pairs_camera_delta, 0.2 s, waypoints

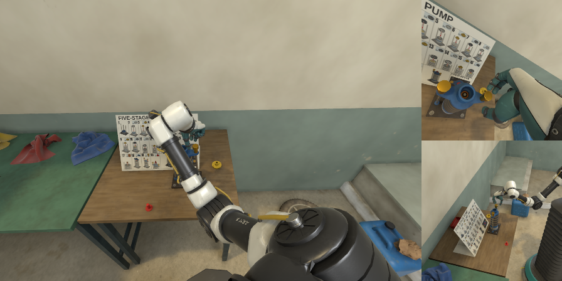R -81 7 726, 0 76 65, 29 -63 73, 36, tips 15 21 125, 24 73 125, 7 72 125, -10 40 66, -21 39 60. Base. Head -42 41. Camera 756, 0 -76 -65

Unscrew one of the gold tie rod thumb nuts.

position x=+12 y=+0 z=+18 rotation rx=-0.1 ry=+12.4 rz=+10.0 grip=+1 thumb thumb_x=+0 thumb_y=+0 thumb_z=+0 index index_x=+0 index_y=+0 index_z=+0 middle middle_x=+0 middle_y=+0 middle_z=+0 ring ring_x=+0 ring_y=+0 ring_z=+0 little little_x=+0 little_y=+0 little_z=-1 | base forward=+0 left=+0 turn_left=+0.0
